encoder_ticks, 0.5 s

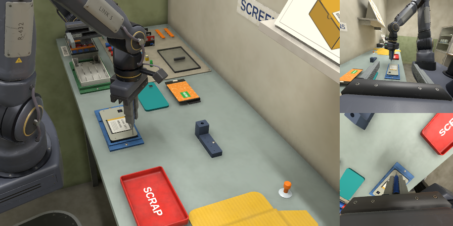R joints -38 15 -37 126 -16 43 71, 341 -206 77, 1 0 -100, -83 -56 -1, 12. L joints 20 38 1 109 53 89 -148, 371 100 163, -21 -98 0, -98 21 0, 94. Torso joints 499. Base. Camera -14 -908 640, 46 68 -58, 83 -55 1
1610,2219,1632,3482,1864,2541,2854,12,2276,2476,2064,3293,2651,3057,364,94,499,0,0,2048

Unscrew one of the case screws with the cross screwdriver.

1745,2207,1784,3480,1809,2556,2154,0,2276,2476,2064,3293,2651,3058,365,94,499,0,0,2048
